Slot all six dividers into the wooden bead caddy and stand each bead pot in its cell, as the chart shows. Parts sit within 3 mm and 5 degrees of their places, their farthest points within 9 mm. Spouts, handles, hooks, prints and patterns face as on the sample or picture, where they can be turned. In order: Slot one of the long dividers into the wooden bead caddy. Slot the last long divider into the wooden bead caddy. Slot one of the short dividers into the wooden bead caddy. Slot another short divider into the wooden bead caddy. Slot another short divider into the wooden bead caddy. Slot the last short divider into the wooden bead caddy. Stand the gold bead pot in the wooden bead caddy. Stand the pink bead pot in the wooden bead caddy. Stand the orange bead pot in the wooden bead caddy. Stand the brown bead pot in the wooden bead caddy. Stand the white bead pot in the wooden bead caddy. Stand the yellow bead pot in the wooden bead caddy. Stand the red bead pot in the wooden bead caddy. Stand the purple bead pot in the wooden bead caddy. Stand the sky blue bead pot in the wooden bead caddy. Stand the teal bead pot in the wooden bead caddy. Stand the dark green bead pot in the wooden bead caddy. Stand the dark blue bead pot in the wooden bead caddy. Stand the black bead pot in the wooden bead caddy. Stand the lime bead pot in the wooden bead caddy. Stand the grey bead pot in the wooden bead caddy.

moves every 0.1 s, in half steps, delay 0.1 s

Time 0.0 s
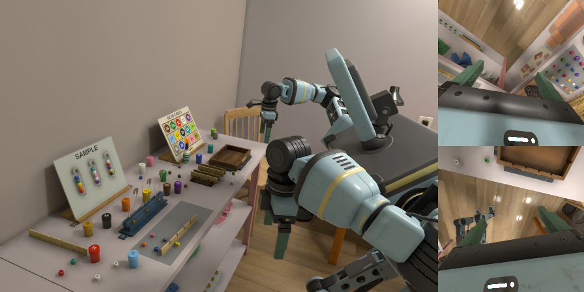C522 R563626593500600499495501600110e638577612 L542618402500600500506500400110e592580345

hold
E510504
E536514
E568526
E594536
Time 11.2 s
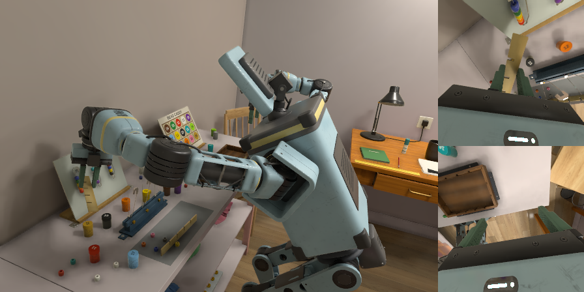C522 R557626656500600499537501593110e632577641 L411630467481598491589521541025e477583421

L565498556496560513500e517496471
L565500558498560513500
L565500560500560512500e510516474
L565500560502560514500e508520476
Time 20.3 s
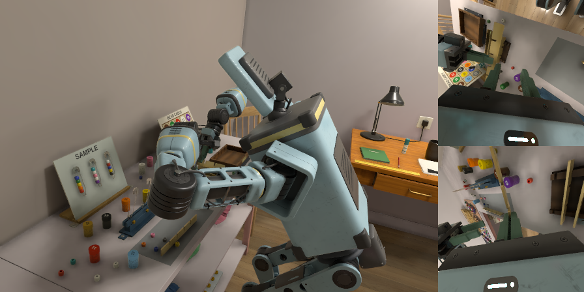C522 R493640543473571435528570565003e553573635 L490629514515580558479560423042e484594405

L453492380462470505500
L453492380462468505500
L454492378462468503500
L454490378461468499500
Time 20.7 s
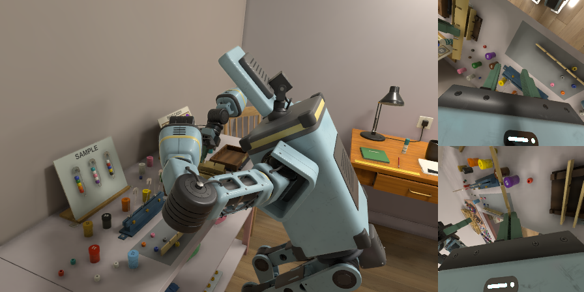C522 R493640543473571435528570565003e553573635 L482627492503591541494541409042e494593394

L456490378463470496500
L457490380467472496500
L460492385471476495500e527508479
L467498402475482496500e522506484
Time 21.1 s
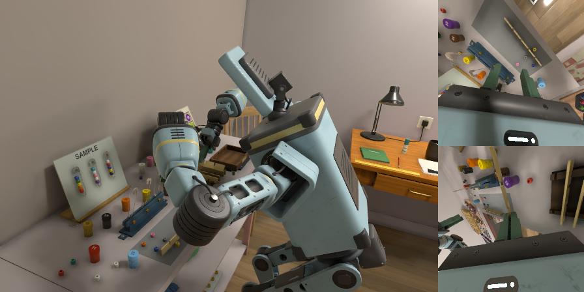C522 R493640543473571435528570565003e553573635 L472625463498599513518514403042e501596388

L472504422481486497500e518508487
L481508447489492498500
L489510470
L494508487
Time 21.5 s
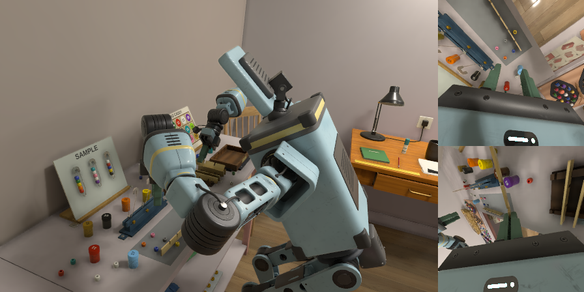C522 R493640543473571435528570566003e553573635 L466625445500600501529501404042e505598385

L497504496
hold
hold
R500482500
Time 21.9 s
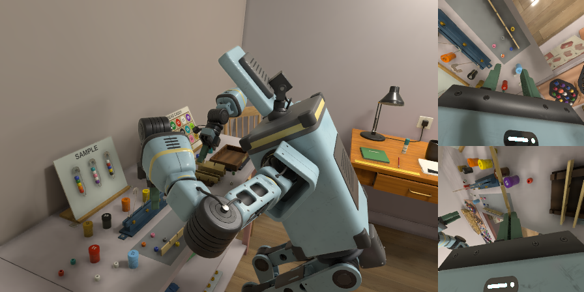C522 R493640543473571435528570566003e553573635 L465627444500600500529500404042e506599384

R501466506500502500500
R509460531506514497500
R521466561511528492500
R530482590518542489500e584448514
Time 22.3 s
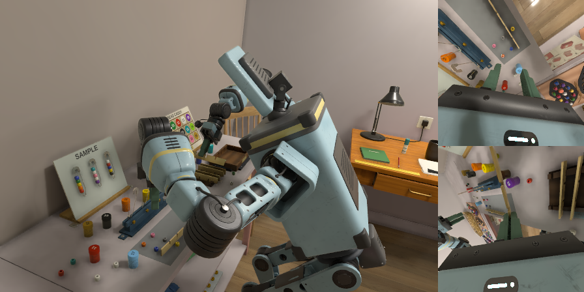C522 R494633547469573439533568565003e557570636 L465627444500600500529500404042e506599384

R535500610522552486500e587454509
R536512615523558480500e579454500
R538516613522560476500e565470501
R539520609520564474500e553482501
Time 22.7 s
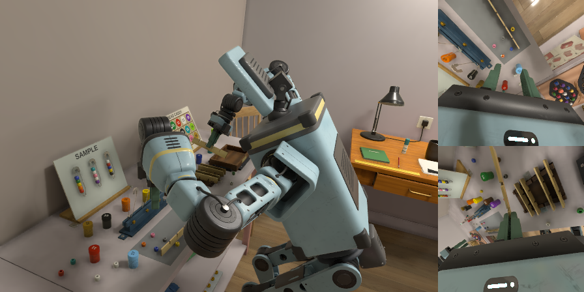C522 R501633567461583461560555558003e575559638 L465626444500600500529500404042e506599384

R541522609518566473500
R543520608515566469500
R545520608511564468500
R545524608506564466500
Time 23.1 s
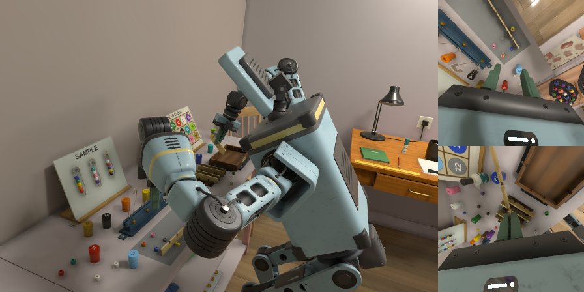C522 R511637592470595492592532522003e585556638 L465627444500600500529500404042e506599384

R547530606502562467500
R545540598501558469500
R542548588498552474500
R532554567496540478500
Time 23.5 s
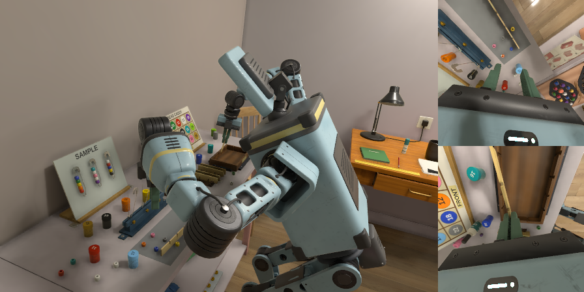C522 R520644613490600502598510480003e590557639 L465627444500600500529500404042e506599384

R522556545497528484500
R512548524499516492500
R506532509
R502516502
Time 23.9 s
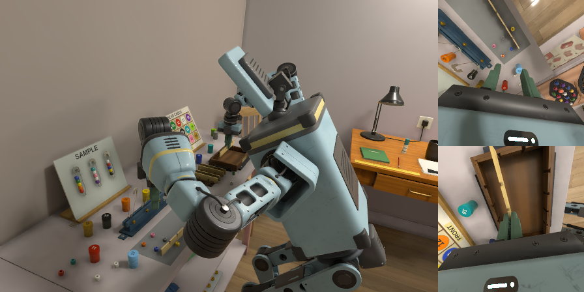C522 R524655622500600500593500462003e589562642 L465627444500600500529500404042e506599384

hold
hold
hold
R500504498
R501508496500502500500
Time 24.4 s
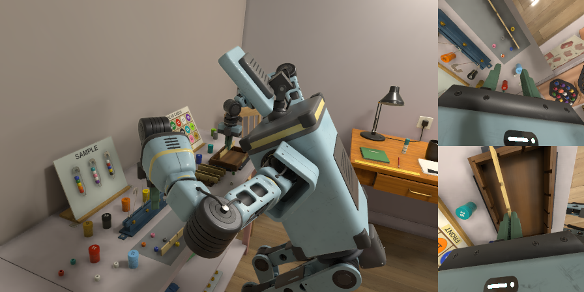C522 R525656622500600500593500463003e588562642 L465627444500600500529500404042e506599384

R501510496
R500510498
R500512500
R500512502
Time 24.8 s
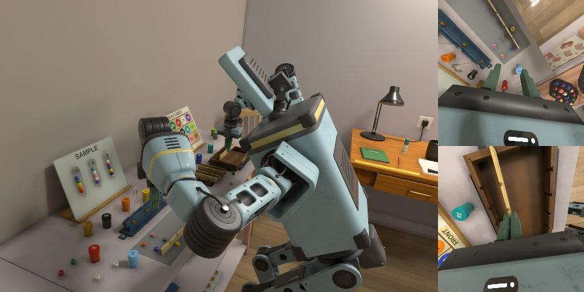C522 R525658621500600500592500462003e587563642 L465627444500600500529500404042e506599384

hold
R500502500
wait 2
R500508500
R500514500
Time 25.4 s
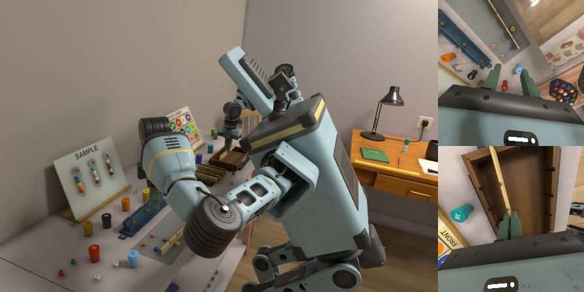C522 R525660621500600500592500462003e586563643 L465627444500600500529500404042e506599384

R500520500
R500522500
R500522500
R500520500
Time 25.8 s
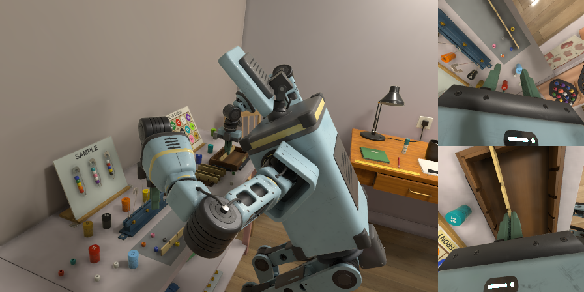C522 R525663621500600500592500462003e585564643 L465627444500600500529500404042e506599384

R500518500
R500514500
hold
hold
R500506500
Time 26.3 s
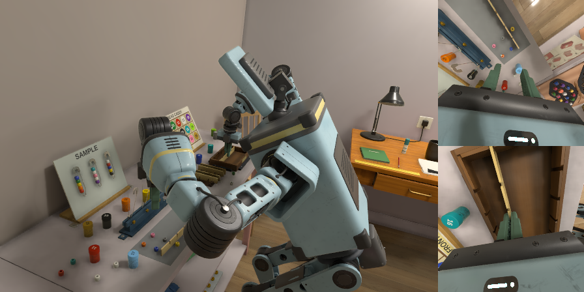C522 R525665621500600500592500462003e583565643 L465627444500600500529500404042e506599384

R500502500500500500510
hold
R500500500
hold
hold
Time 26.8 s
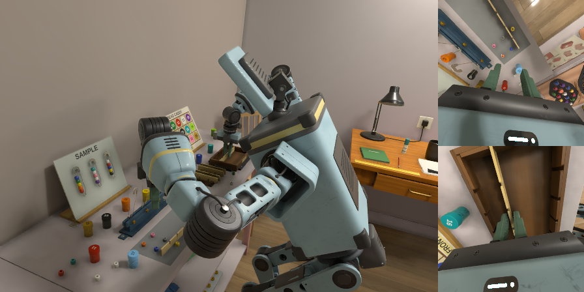C522 R525665621500600500592500462013e583565643 L465627444500600500529500404042e506599384

hold
R500484500
R500464500
R500438500
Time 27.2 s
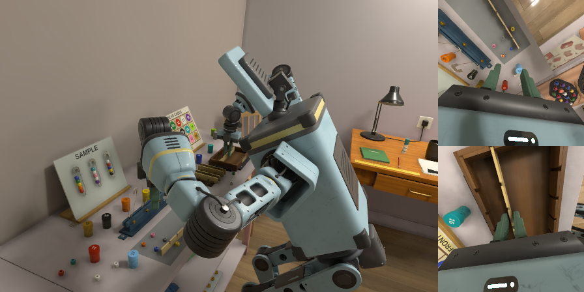C522 R525663622500600500592501462013e584564643 L465627444500600500529500404042e506599384

R500416500
R500396502
R505386503
R515386514e556486492
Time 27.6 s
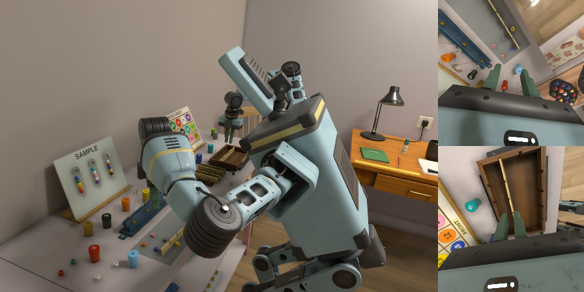C522 R525644622499600500592501462013e592559641 L465627444500600500529500404042e506599384

R529394525
R551426546
R567462559
R565492560500502498500
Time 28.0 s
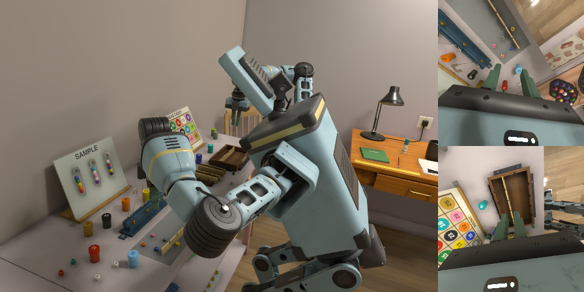C522 R533624629499600500593501462013e607559640 L465627444500600500529500404042e506599384

R556510551
R536518534
R522518521
R510512508
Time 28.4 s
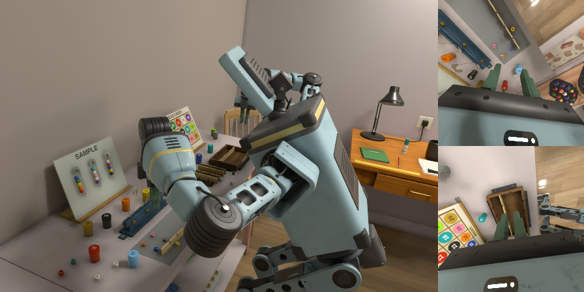C522 R543626638499600499592501462013e620571644 L465627444500600500529500404042e506599384

hold
hold
hold
hold
B500498500
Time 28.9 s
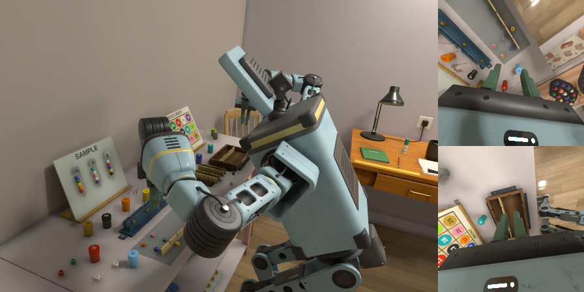C522 R544627638500600500592500461013e621572644 L465627444500600500529500404042e506599384

B500494500
B500489500
R501502504 B500484500
B500479500
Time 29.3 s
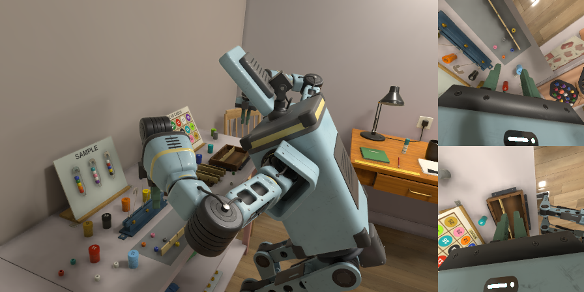C522 R544627640500600500592500461013e621572647 L466627446500600500529500404042e507599386

B500476500
B500473500
B500470500
B500467500
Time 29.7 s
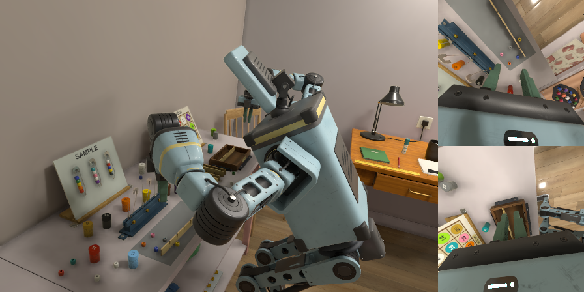C522 R548627650500600500592500461013e625572656 L470627455500600500529500404042e510599395

B500464500
B500463500
B500462500
B500462500
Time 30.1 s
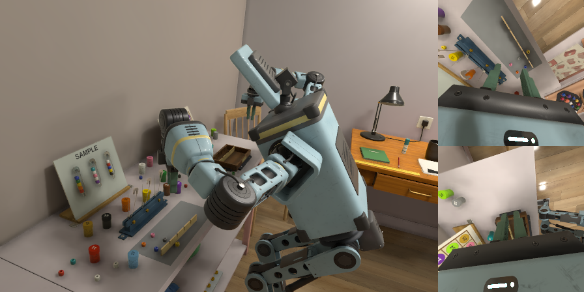C522 R554627664500600500592500461013e631572670 L475627469500600500529500404042e516599409

B500462500
B500463500
B500464500
B500466500
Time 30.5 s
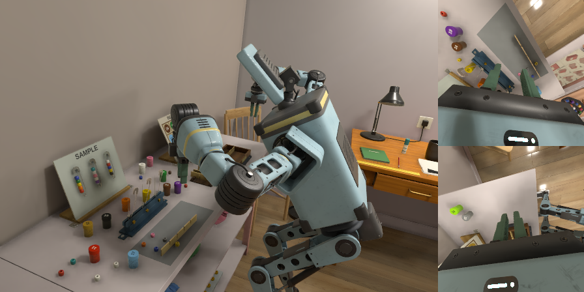C522 R560627679500600500592500461013e637572685 L481627484500600500529500404042e522599424

B500468500
B500471500
B500475500
B500479500
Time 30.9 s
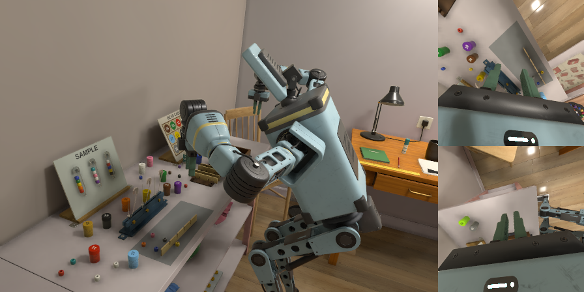C522 R565627692500600500592500461013e642572698 L486626497500600500529500404042e527599437

B500483500
B500487500
B500491499
hold
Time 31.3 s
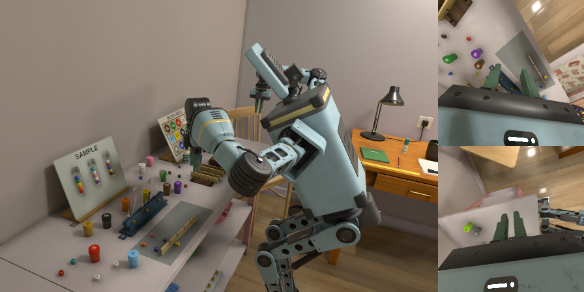C522 R568627699500600500592500461013e645572705 L489626504500600500529500404042e530599445

hold
hold
L497506482500494500500
L495510462500486500500
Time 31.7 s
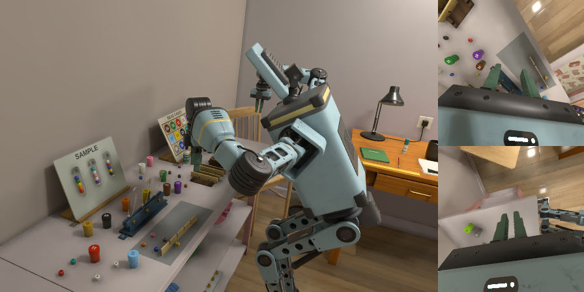C522 R568627700500600500592500461013e645572706 L490627505500600500529500404042e530599446

L492518432500472500500
L488526409500458500494
L485534393500446500500
L486542389500440500494
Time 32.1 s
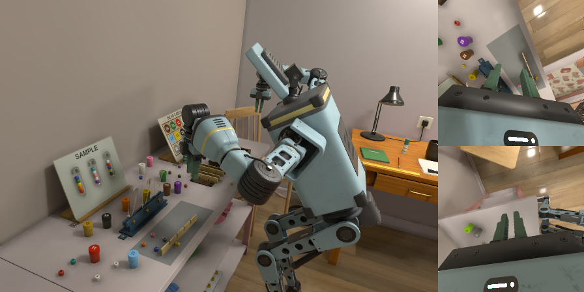C522 R568627700500600500592500461013e645572706 L488630492500600500547500412036e538603441

L488558399498438500500
L489574415498440500494
L492582441500452502500
L496578466500464502500
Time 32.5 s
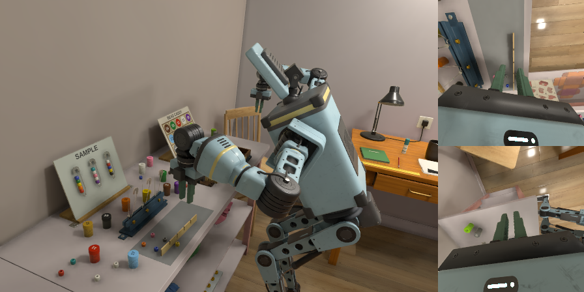C522 R568627700500600500592500461013e645572706 L485643471500600500581500441024e551609436

L498558486498480500500
L499538496498490500500
L500520500
L500506500500500500497
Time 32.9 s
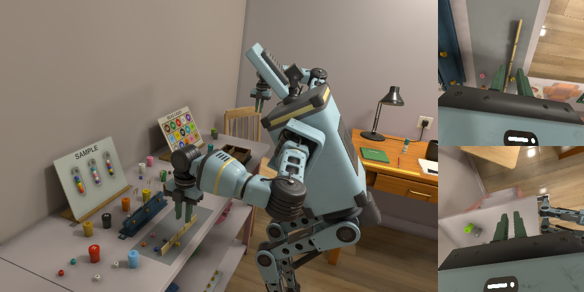C522 R568627700500600500592500461013e645572706 L484656466500600500590500456024e555610435

hold
hold
hold
hold
L500514500500498500500
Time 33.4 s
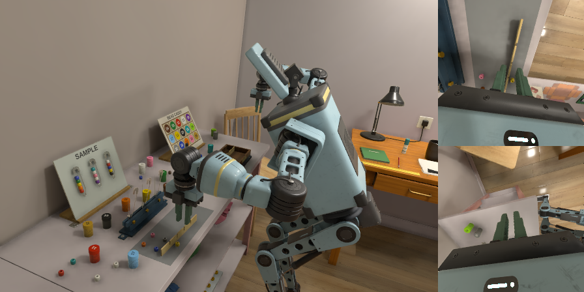C522 R568627700500600500592500461013e645572706 L484656466500600500590500456021e555610435

L502528498500496500500
L502540498e508506499
L502544500e506506499
L500536500e504506499
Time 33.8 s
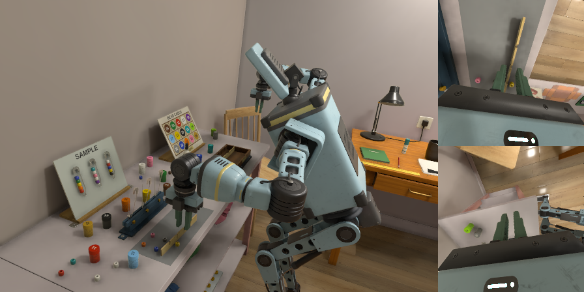C522 R568627700500600500592500461013e645572706 L485663466500600500591500458021e555610435

L500524500
hold
L500502500
L500500500500500502479
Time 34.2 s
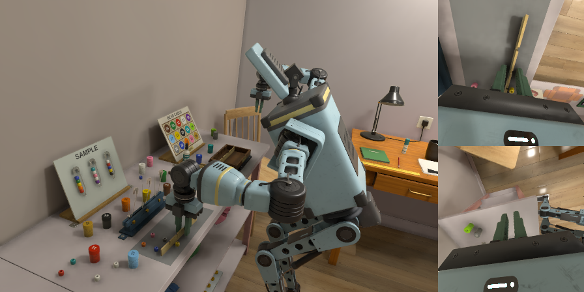C522 R568627700500600500592500461013e645572706 L485667466500600500591500458021e555611435

hold
hold
hold
hold
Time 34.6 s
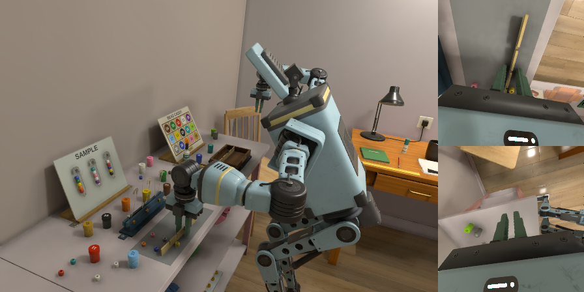C522 R568627700500600500592500461013e645572706 L485667466499600500591500458019e556611435

hold
hold
hold
L500482500
L501462504
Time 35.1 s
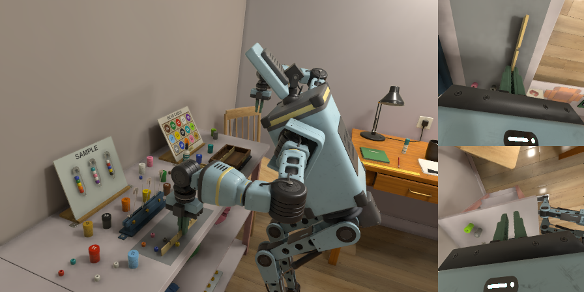C522 R568627700500600500592500461013e645572706 L485667466499600500591500458003e556611435

L506442523
L515434548
L526444579
L535464604
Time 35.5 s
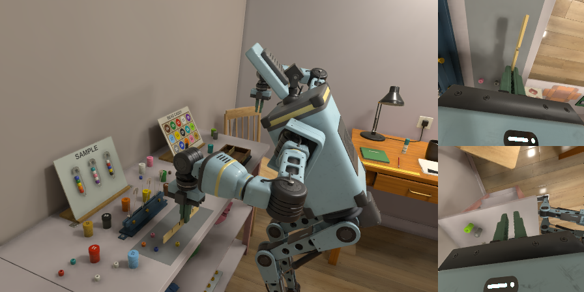C522 R568627700500600500592500461013e645572706 L486656471499600500591501458003e555610435

L539484617502498498500
L539494619
L541500619
L541502619
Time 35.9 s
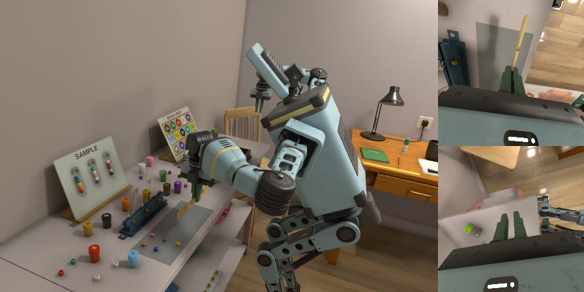C522 R568627700500600500592500461013e645572706 L493651491499600500591500459003e546607438

L540502621
Re500500500 L540502621502498498500e405470557
L539502619e403462572
L539502617500498500500
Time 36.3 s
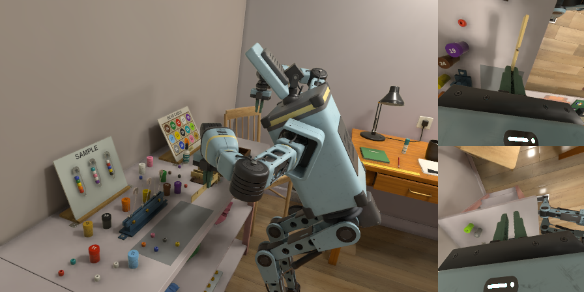C522 R568627700500600500592500461013e645572706 L502652520500600500591500459003e527602447

L539504619
L539502619
L537502619502498500500e421468626
L538502621e432468632
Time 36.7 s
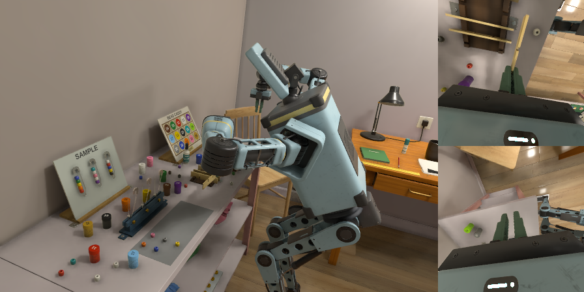C522 R568627700500600500592500461013e645572706 L510652542500600499592500460003e507595468

L538502621e445476640
L537502619500498500500e458484639
L537500619e472488643
L538502621e486490641
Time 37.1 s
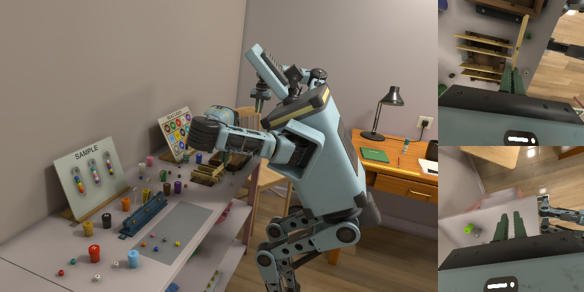C522 R568627700500600500592500461013e645573706 L519652571500600499592500461003e494590498

L537504619
L537502619502498500500
L537504617
L534506612
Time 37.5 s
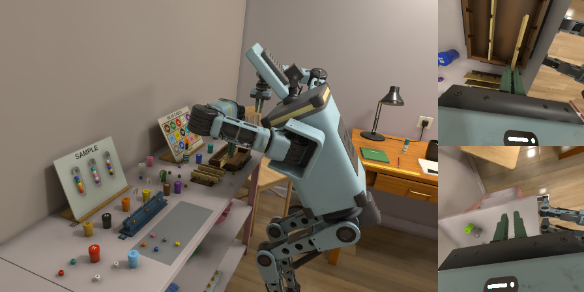C522 R568627700500600500592500461013e645572706 L527653597500600499593500462003e493589528

L527510597e529504594
L522512577
L513514551
L507516529
